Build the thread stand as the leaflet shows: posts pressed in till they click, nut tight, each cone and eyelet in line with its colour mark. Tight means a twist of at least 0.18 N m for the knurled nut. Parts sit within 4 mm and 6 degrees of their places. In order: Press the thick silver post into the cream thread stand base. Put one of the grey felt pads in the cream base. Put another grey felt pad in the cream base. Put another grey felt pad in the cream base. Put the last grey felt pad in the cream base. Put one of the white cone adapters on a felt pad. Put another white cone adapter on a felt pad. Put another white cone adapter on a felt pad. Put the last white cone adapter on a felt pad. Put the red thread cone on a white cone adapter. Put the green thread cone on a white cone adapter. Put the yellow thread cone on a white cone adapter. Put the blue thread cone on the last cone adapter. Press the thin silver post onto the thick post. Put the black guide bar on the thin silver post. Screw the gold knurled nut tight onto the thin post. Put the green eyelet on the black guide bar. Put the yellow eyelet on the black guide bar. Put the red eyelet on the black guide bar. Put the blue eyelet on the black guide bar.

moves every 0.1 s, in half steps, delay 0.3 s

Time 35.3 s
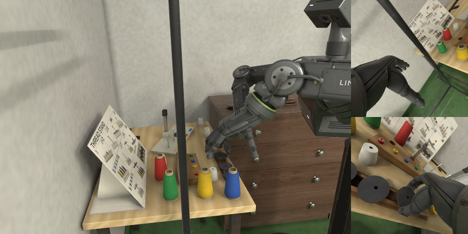C521 R539643503500600500401500516051t513507605i520570605m505569605r492533552l483533548e583570567 L528575378501600500597500476081t513510603i518411604m503410605r489410602l476412586e617535339

R419456581r499501499l500501499e518456522
R416458584498506501500 Le497500500
R415460585
R415460585500506503500
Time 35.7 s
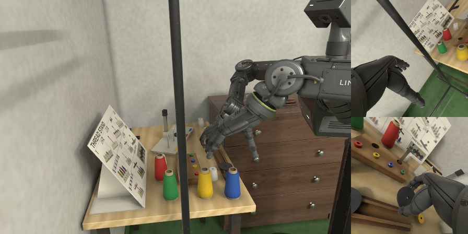C521 R528636513500600500402500518051t513507605i520570605m505569605r492533551l482533546e586563571 L528575378500600500597500476081t513510603i518411604m503410605r489410602l476412586e617536339

R415464585
R415464585501504502500
R415466585501504502500
R416472584501506502500
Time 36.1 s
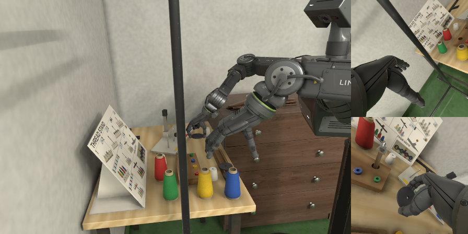C521 R513629528500600500402500521051t513507605i520570605m505569605r491534550l482534546e587558573 L528575378500600500597500477081t513510603i518411604m503410605r489410602l476412586e617535339

R424486578
R432500568501504502500
R447512556501504502500e470514473
R462520542
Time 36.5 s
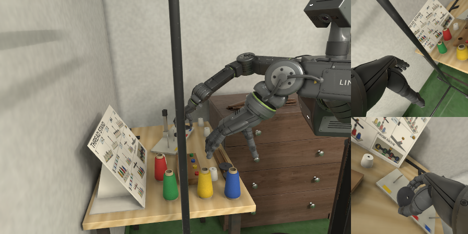C521 R498624542500600500403500524051t513507605i520570605m505569605r491534550l482534546e585558570 L528575378500600500597500477081t513510603i518411604m503410605r489410602l476412586e617535339

R479520525
R490518513
hold
hold
